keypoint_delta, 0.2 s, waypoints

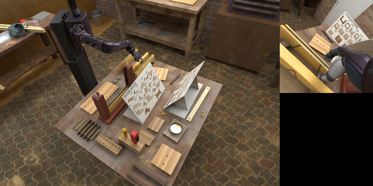R -100 1108 1319, -1 100 0, 88 1 -48, 45, tips 12 10 104, 20 68 106, 6 68 105, -8 34 55, -18 32 50. Base. Camera 1232, -6 77 64, 100 8 0

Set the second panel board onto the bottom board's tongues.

R547515517500500508504499496t500500500i500500500m500500500r500500500l500500500 B500500500
